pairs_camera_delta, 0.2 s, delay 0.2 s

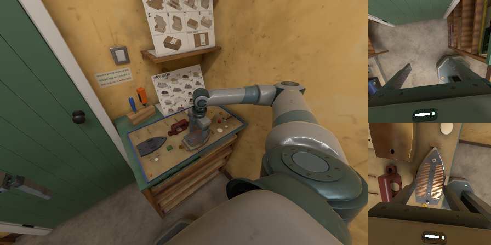R 72 78 717, 0 71 70, 55 59 -59, 93. L -534 279 400, 0 71 70, 83 -39 40, 128. Base. Head -34 44. Camera 623, 0 -71 -70

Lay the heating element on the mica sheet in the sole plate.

R: position x=+0 y=+21 z=+20 rotation rx=+0.4 ry=+0.0 rz=-0.1 grip=+15 | L: position x=+0 y=+0 z=+0 | base forward=+0 left=+0 turn_left=+0.0
